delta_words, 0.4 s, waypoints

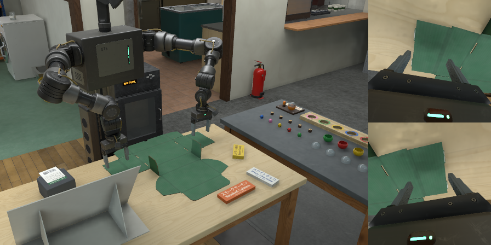R -309 867 1351, 5 100 4, -80 6 -60, 90. L 90 866 1650, -5 100 -4, -80 -6 -60, 90. Base. Camera 916, 0 44 90, 100 0 0

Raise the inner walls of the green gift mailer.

R left 9 down 35 near 1 tipaway 0 L right 4 down 35 away 8 tipaway 0
